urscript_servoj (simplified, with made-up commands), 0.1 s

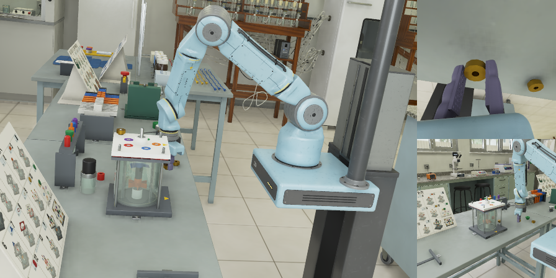R joints -4 50 -25 119 50 27 81, 482 -110 827, 0 0 -100, 44 -90 0, 26. Torso joints 566. Base. Camera 664 1474 1421, -19 -94 -29, -98 16 12
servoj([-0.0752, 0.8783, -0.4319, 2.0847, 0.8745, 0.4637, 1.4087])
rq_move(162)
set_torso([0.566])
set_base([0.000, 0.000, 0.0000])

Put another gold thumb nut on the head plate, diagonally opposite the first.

servoj([-0.0918, 0.8137, -0.4482, 2.0946, 0.7458, 0.4977, 1.3226])
rq_move(194)
